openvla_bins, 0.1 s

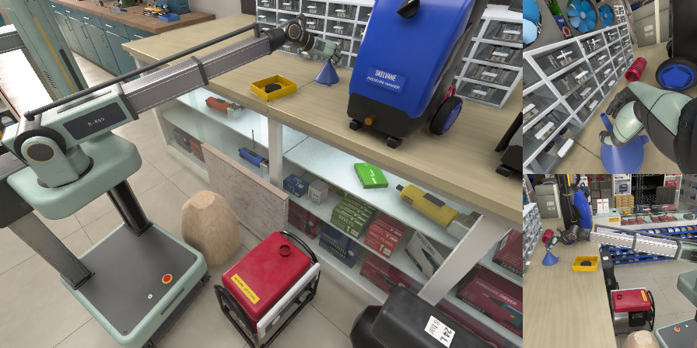R 289 -500 1105, 43 -1 90, 86 31 -41, 34, tips 15 23 124, 21 72 125, 4 73 125, -13 73 122. Camera 1437, -4 -74 -67

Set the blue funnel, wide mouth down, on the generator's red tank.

128 128 128 128 128 128 95 128 128 128 128 128 128 128 128 128 128 128 128
